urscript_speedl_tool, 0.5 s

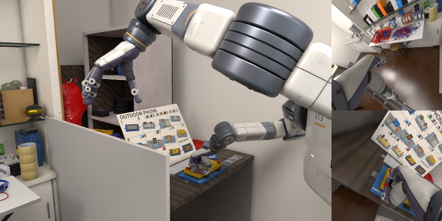R 140 466 1015, 0 100 0, -73 0 68, 3, tips 17 34 106, 20 60 108, 6 43 68, -10 40 61, -21 40 55. L -128 86 623, 0 100 0, 100 0 1, 96, tips 15 12 123, 21 -106 124, 4 -106 125, -13 -107 122, -28 -104 102. Base. Camera 1311, 0 18 98, 100 1 0

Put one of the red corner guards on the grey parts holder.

speedl(in_tool([0.000, 0.000, -0.022, 0.00, 0.00, 0.00]), a=5) # right
rq_move(255) # right
set_thumb([0.000, 0.000, 0.000]) # right
set_index([0.001, -0.002, -0.002]) # right
set_middle([0.000, 0.000, -0.010]) # right
set_ring([0.000, 0.002, -0.005]) # right
set_little([-0.002, 0.001, -0.006]) # right
speedl(in_tool([0.000, 0.000, 0.000, 0.00, 0.00, 0.00]), a=5) # left
rq_move(0) # left
set_thumb([0.000, 0.000, 0.000]) # left
set_index([0.000, 0.000, 0.000]) # left
set_middle([0.000, 0.000, 0.000]) # left
set_ring([0.000, 0.000, 0.000]) # left
set_little([0.000, 0.000, 0.000]) # left
set_base([0.000, 0.000, 0.000])
